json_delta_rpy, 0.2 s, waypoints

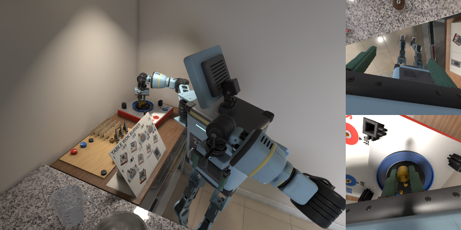R -8 -764 1033, 0 0 -100, 82 -57 0, 24. L 326 166 1286, 0 0 -100, 0 -100 0, 110. Base. Camera 762 402 1825, -59 -60 -54, -76 65 10

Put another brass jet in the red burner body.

{"right": {"position": {"x": -46.6, "y": -37.2, "z": 5.0}, "rotation": {"roll": 0.0, "pitch": 0.0, "yaw": 12.5}, "grip": 0.14}, "left": {"position": {"x": -0.1, "y": 0.0, "z": 0.6}, "rotation": {"roll": 0.0, "pitch": -0.1, "yaw": 0.0}}, "base": {"forward": 0.2, "left": 0.1, "turn_left": 0.0}}
